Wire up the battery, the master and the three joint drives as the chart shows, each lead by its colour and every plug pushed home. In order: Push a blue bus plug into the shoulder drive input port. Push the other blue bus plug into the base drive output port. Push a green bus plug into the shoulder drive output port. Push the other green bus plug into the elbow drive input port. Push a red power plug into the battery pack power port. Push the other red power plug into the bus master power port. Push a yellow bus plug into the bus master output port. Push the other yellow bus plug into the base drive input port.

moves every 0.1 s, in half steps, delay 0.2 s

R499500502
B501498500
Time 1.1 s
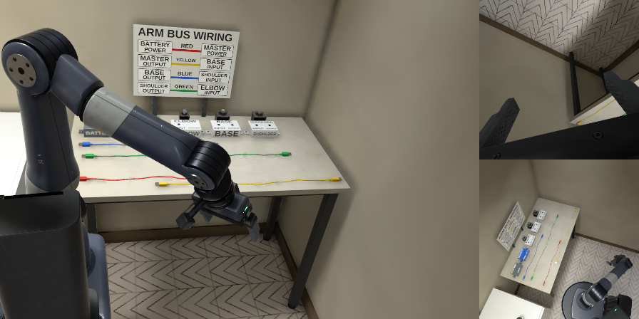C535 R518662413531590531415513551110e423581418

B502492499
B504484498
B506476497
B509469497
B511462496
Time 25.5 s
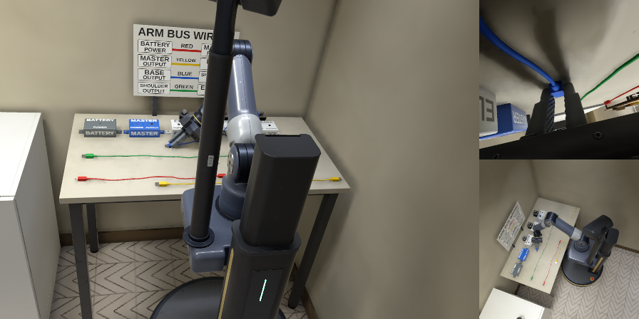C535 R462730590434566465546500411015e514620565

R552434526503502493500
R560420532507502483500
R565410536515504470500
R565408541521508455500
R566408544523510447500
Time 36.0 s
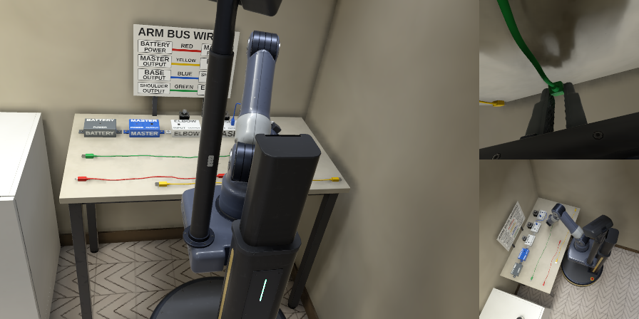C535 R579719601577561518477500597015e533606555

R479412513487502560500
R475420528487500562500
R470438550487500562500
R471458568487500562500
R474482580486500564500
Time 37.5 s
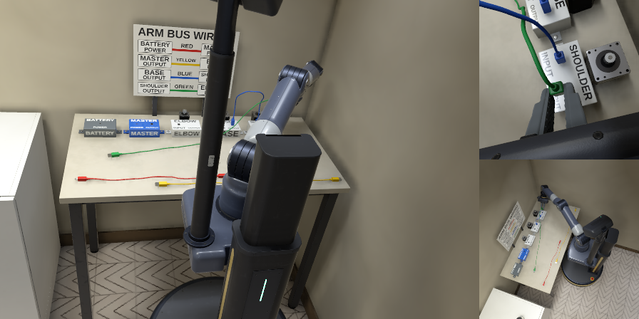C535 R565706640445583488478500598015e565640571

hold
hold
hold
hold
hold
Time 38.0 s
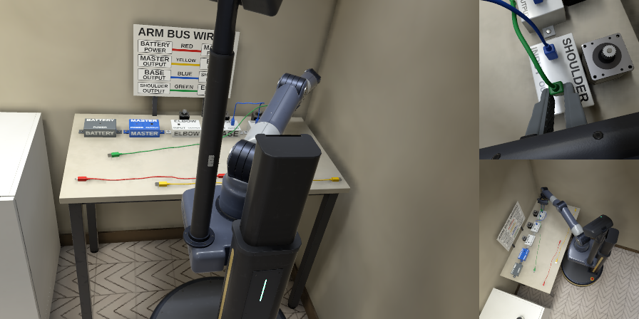C535 R564713642444582487478500598015e566646573

R500500496
hold
R499498497
hold
hold
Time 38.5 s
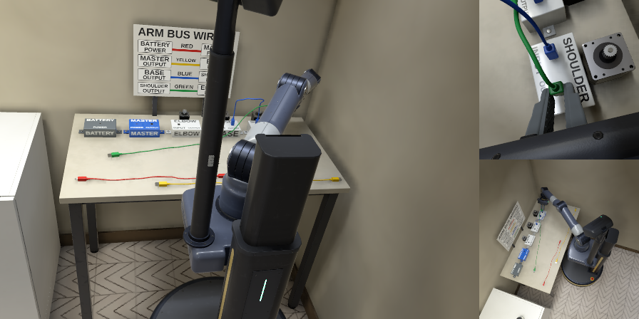C535 R564713642444582487478500598015e566646572

hold
hold
R499500497
R499506497
R500512500
R500516500
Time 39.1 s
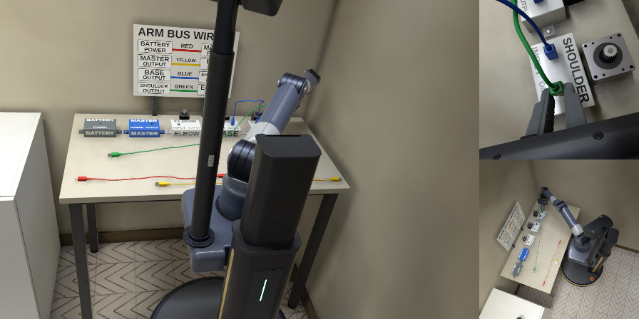C535 R564713642444582487478500598015e566646573

R499518497
R499518497
R501518498
R501518498
R499516497
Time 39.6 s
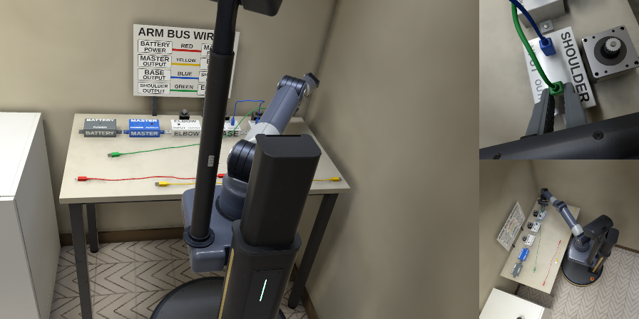C535 R564718642444582487478500598015e566648573

R499514497
R499512497
R499514497
R499516497
hold
hold
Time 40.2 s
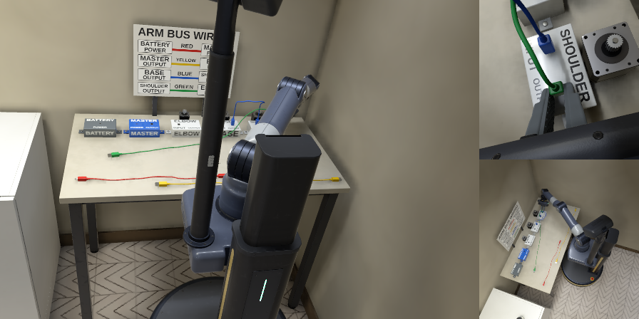C535 R564719642444582488478500598015e566649573

R500498500
hold
R499498497
hold
hold
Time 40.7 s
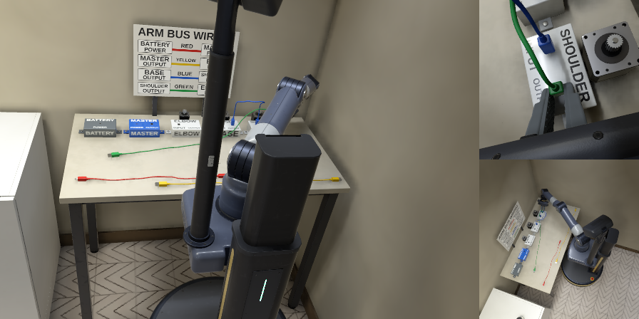C535 R564719642444582487478500598015e566650573

R501496498
hold
hold
R499496497500500500515
R499496497500500500514
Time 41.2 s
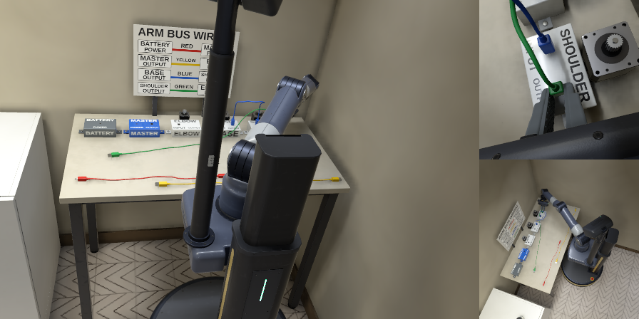C535 R564719642444582487478500598015e566649573

hold
hold
R507488499500500500517
R520466498
R532442487
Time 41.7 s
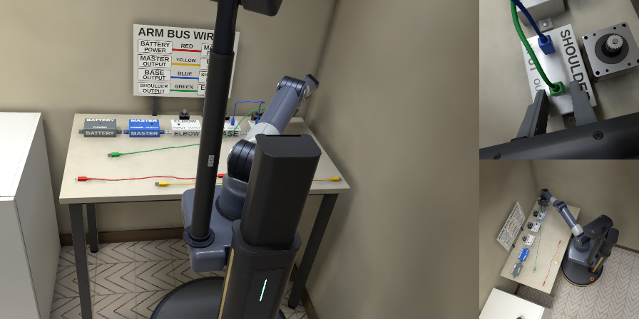C535 R564719642444582487478500598029e566649573

R539420469
R539412445500502500500
R531414422497504501500
R519426404491510501500
R507442392483520499500
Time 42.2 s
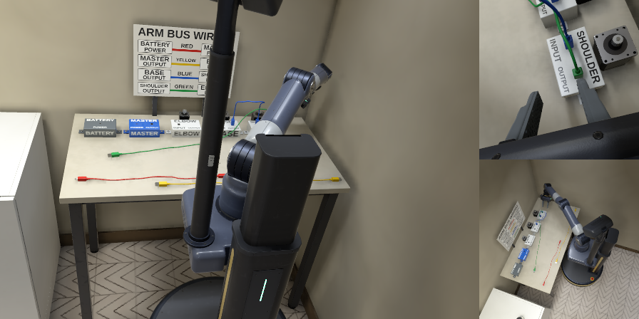C535 R574701634444582488479500598046e569638568

R485456387473530497500
R459468391466540498500
R431478401460546498500
R411486414456548496500
R397494430454548496500
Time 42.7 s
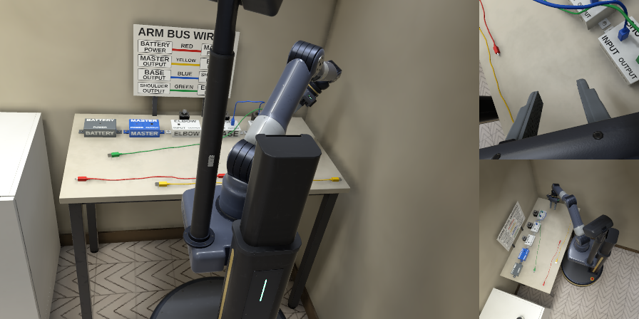C535 R570688605441580486506522597046e566610549

R390498442454548496500
R384500450454548496500
R382502456452546495500
R379506462452546495500
R380508466453546493500
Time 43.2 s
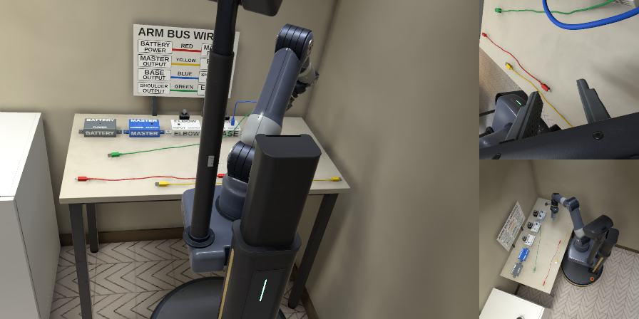C535 R542687588437575481546556568046e552595537

R380510470453546493500
R379512472451546492500
R377514473451544492500
R378516476451544492500
R378518480449544491500
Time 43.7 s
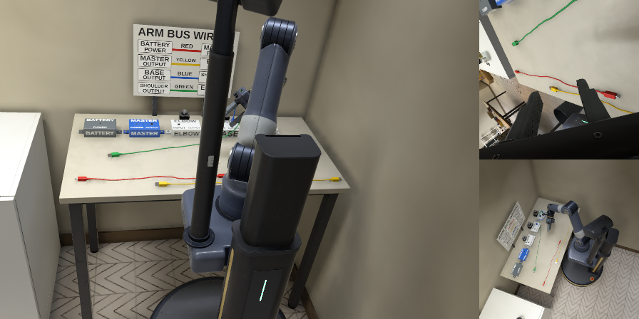C535 R509690580433570476569571514046e540591533

R379520483449542491500
R377522482449542491500
R377524482450542490500
R379526483448540489500
R378528485448540489500
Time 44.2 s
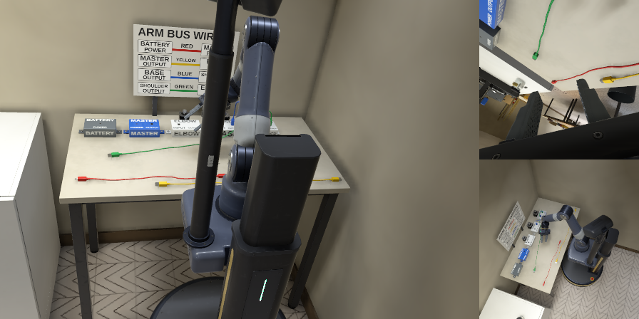C535 R477695574429564472569557456046e527592536

R380532486448538489500
R380534486448536489500
R384538487455532489500
R385542488463526491500
R388552487473520493500
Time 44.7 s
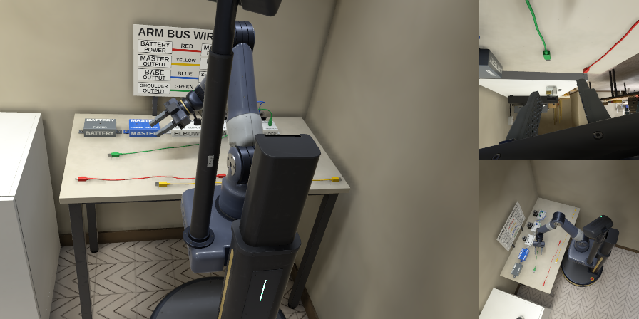C535 R445704570426558467551518416046e511599544

R398558485485512496500
R417560486494506499500
R442554488
R468538493
R488518497
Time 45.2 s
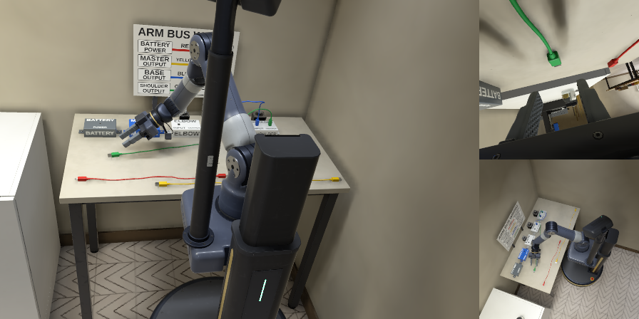C535 R419718566425556466541500409046e492612549

hold
hold
R501498498
hold
R498506495500500500492
R492522488
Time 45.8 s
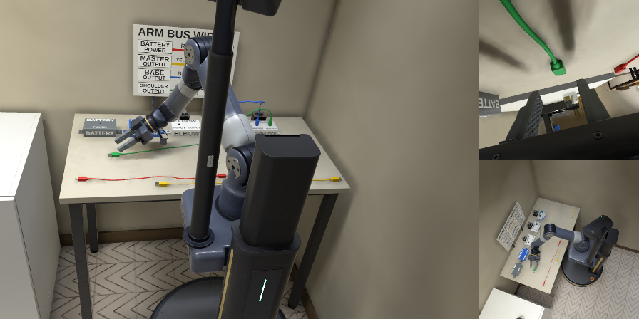C535 R416722565424556466541500409046e488616550

R489532485497500501488
R490530487
R494520493
R499508497
hold
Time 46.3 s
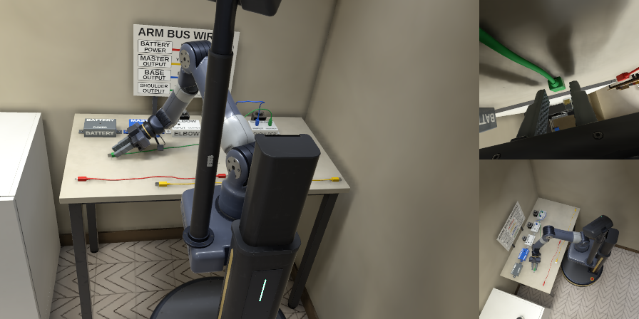C535 R413729562424555465541499409029e484621552

hold
R503498499502500501471
hold
hold
hold
hold
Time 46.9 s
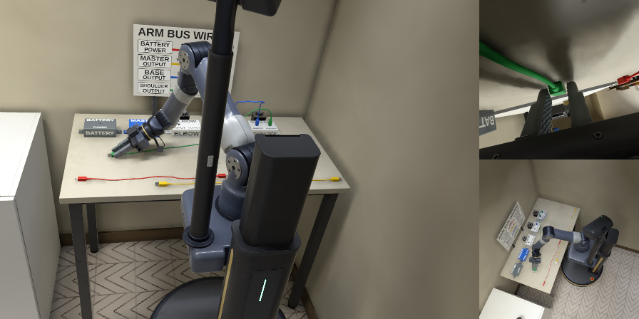C535 R413729562424556466541500409018e484622552

hold
hold
hold
hold
hold
R504498502
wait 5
R517480507
R534458517501500498500
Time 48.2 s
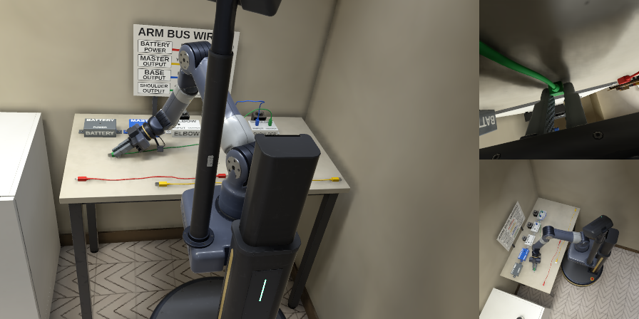C535 R413729563424556466541500409015e484622552

R551438528504500491500
R558426538506502481500
R559422545512504466500
R559424549518504453500
R556426557523506447500
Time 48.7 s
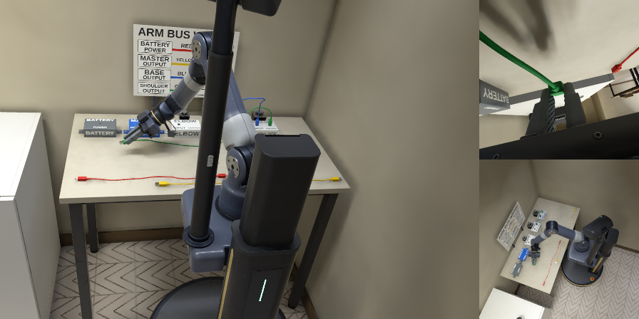C535 R424715570430564469540499408015e493611549

R555430560522508444500
R555436565522508444500
R556442567520508443500
R560450569521508441500
R562458568521508441500
